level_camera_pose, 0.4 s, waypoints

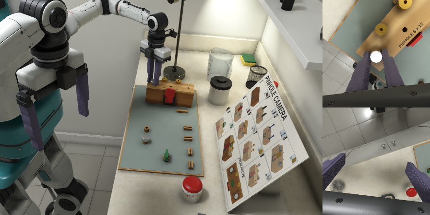R -187 457 510, 0 100 0, 50 0 86, 128. L 18 680 1077, -1 100 0, 72 1 -69, 24. Base. Camera 789, 5 60 80, 100 -8 0
R453614378500600500550500586128 L505670519499600500572501431024 B500500500

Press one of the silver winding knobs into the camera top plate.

L504672519500600500572500431036
